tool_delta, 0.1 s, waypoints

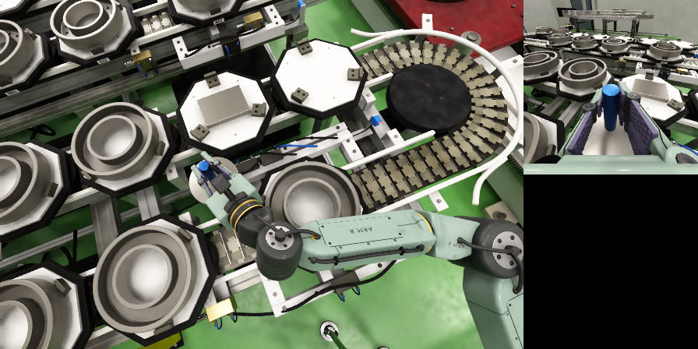R -148 493 190, -62 34 71, 75 0 66, 20. Camera 1575, -5 94 33, 100 5 0

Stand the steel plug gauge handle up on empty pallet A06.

R509606514492500503480
